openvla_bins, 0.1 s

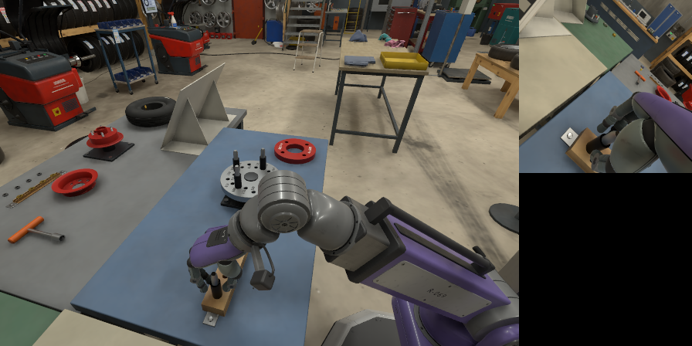R -79 200 461, 1 81 58, -99 -8 13, 22, tips 15 28 122, 24 68 123, 6 63 123, -8 31 78, -18 32 70. Camera 492, -1 -81 -59

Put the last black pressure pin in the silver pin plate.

128 128 128 128 128 128 41 128 129 128 128 127 128 128 127 128 128 128 128 128 128 128
